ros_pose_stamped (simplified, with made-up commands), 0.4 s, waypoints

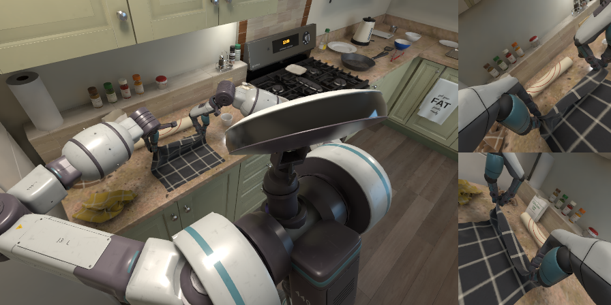R 732 -174 1032, 0 -1 -100, 81 58 0, 0, tips 19 47 154, 30 62 155, 4 59 154. L 718 72 1062, 1 0 -100, -98 18 -1, 0, tips 20 -47 153, 30 -64 155, 3 -60 154. Base. Camera -66 287 1796, 55 -45 -71, -60 -80 4
right_pose: {position: {x: 0.7323, y: -0.1738, z: 1.0322}, orientation: {x: 0.457, y: 0.889, z: -0.003, w: 0.004}}
right_gripper: {position: 0.0000}
right_thumb: {thumb_x: 0.0193, thumb_y: 0.0470, thumb_z: 0.1539}
right_index: {index_x: 0.0299, index_y: 0.0619, index_z: 0.1547}
right_middle: {middle_x: 0.0036, middle_y: 0.0592, middle_z: 0.1543}
left_pose: {position: {x: 0.7181, y: 0.0716, z: 1.0622}, orientation: {x: -0.640, y: 0.769, z: -0.003, w: 0.002}}
left_gripper: {position: 0.0000}
left_thumb: {thumb_x: 0.0200, thumb_y: -0.0473, thumb_z: 0.1535}
left_index: {index_x: 0.0300, index_y: -0.0645, index_z: 0.1548}
left_middle: {middle_x: 0.0033, middle_y: -0.0603, middle_z: 0.1544}
base: {forward: 0.0000, left: 0.0000, turn_left: 0.000}

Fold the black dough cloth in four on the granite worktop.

right_pose: {position: {x: 0.7076, y: -0.1778, z: 1.0175}, orientation: {x: 0.448, y: 0.894, z: 0.000, w: 0.001}}
right_gripper: {position: 0.0001}
right_thumb: {thumb_x: 0.0261, thumb_y: 0.0853, thumb_z: 0.1366}
right_index: {index_x: 0.0282, index_y: 0.0374, index_z: 0.1429}
right_middle: {middle_x: 0.0066, middle_y: 0.0488, middle_z: 0.1484}
left_pose: {position: {x: 0.6869, y: 0.0677, z: 1.0445}, orientation: {x: -0.640, y: 0.769, z: -0.003, w: 0.002}}
left_thumb: {thumb_x: 0.0261, thumb_y: -0.0826, thumb_z: 0.1376}
left_index: {index_x: 0.0285, index_y: -0.0405, index_z: 0.1431}
left_middle: {middle_x: 0.0067, middle_y: -0.0498, middle_z: 0.1484}
base: {forward: 0.0000, left: -0.0001, turn_left: 0.000}
